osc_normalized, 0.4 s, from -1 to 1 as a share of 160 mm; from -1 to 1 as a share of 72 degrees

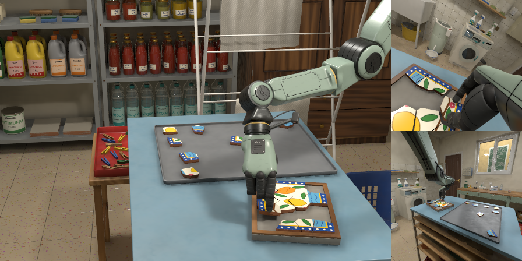R 374 574 65, -11 -3 -99, -29 96 0, 14, tips 19 33 149, 22 77 151, 8 54 76, -14 51 67. Base. Camera 53 1732 758, 38 -84 -39, -91 -41 1

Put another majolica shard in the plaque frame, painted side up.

[0.008, 0.008, -0.056, -0.009, 0.028, -0.024, 1.00, 0.000, 0.000, 0.000, 0.000, 0.000, 0.000, 0.000, 0.000, 0.000, 0.000, 0.000, 0.000, 0.000, 0.000, 0.000]
